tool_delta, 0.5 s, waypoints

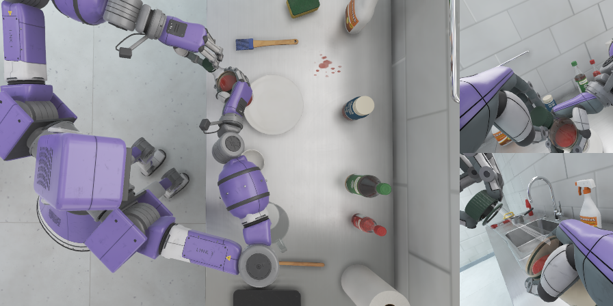R -34 937 242, -43 59 68, 74 -19 64, 16, tips 15 28 122, 21 64 123, 5 54 123, -12 61 119. L -67 819 249, 44 86 -25, -87 48 12, 26, tips 15 -26 124, 24 -67 125, 6 -66 125, -10 -40 62. Camera 2036, -2 100 3, 100 2 0

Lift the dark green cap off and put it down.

R501500500500499500485t503528491i499488497m500496498r501495499 L501502499500500413485t503477493i498511496m499512495r500499494
